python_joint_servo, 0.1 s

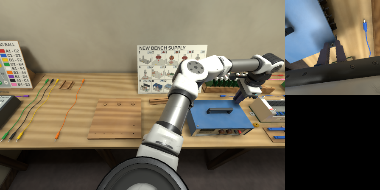R joints 20 98 100 60 78 85 -158, 669 -500 110, 0 -1 -100, 98 -19 0, 16. Torso joints 677. Base. Head 0 48. Camera 249 0 616, 67 0 -74, 0 -100 0
arm.servo_j([0.343, 1.719, 1.746, 1.053, 1.356, 1.486, -2.758])
arm.gripper.move(0.016)
torso.move(0.677)
base.move(0.000, 0.000, 0.000)
head.move(-0.001, 0.839)

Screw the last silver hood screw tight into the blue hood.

arm.servo_j([0.343, 1.719, 1.746, 1.053, 1.356, 1.486, -2.756])
arm.gripper.move(0.000)
